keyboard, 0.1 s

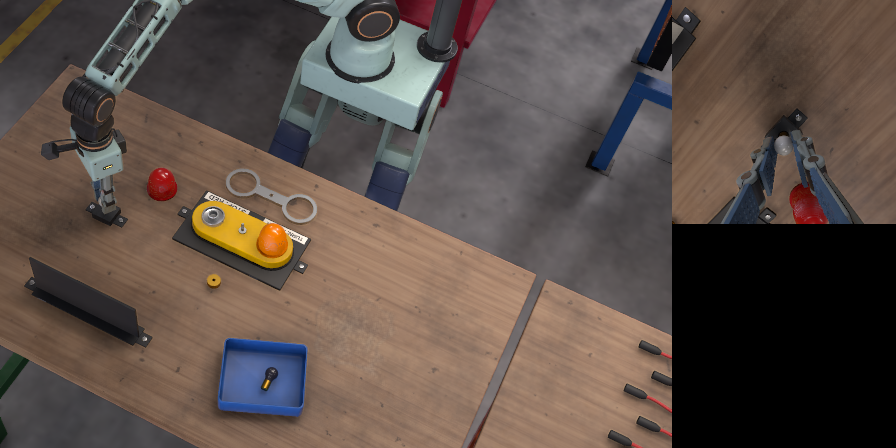R -288 1587 1120, 0 100 0, -52 0 85, 22. Camera 1646, 8 82 56, 99 -10 0

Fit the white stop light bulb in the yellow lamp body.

> r12 q1 x3
